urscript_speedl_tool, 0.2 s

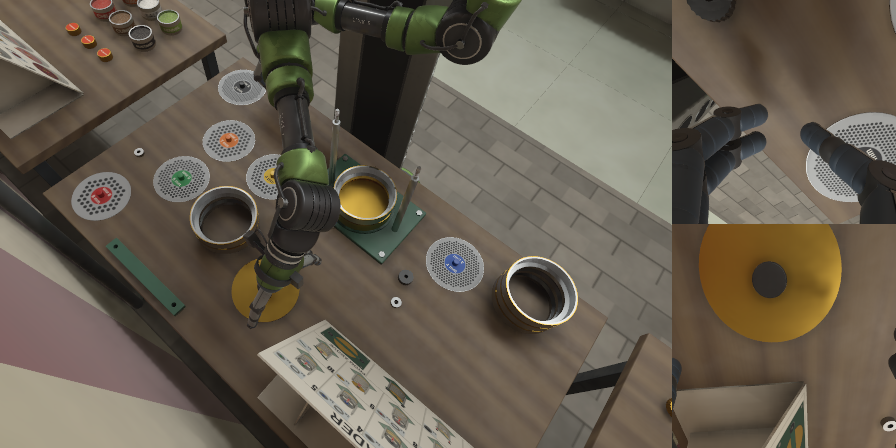R -56 768 258, 0 100 1, 63 -1 77, 126, tips 0 -85 139, 12 84 141, -12 84 141. L -102 798 803, -2 100 0, -99 -2 -13, 24, tips 0 21 145, 12 -20 147, -12 -20 147. Base. Camera 851, 5 89 46, 100 -6 0

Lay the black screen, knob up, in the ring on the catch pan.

speedl(in_tool([-0.003, -0.023, 0.006, 0.01, 0.00, 0.03]), a=5) # right
rq_move(0) # right
set_thumb([0.000, 0.000, 0.000]) # right
set_index([0.000, 0.000, 0.000]) # right
set_middle([0.000, 0.000, 0.000]) # right
speedl(in_tool([-0.101, 0.170, 0.001, 0.02, 0.01, 0.13]), a=5) # left
rq_move(206) # left
set_thumb([0.000, 0.000, 0.000]) # left
set_index([0.000, 0.000, 0.000]) # left
set_middle([0.000, 0.000, 0.000]) # left
set_base([0.000, 0.000, 0.00])
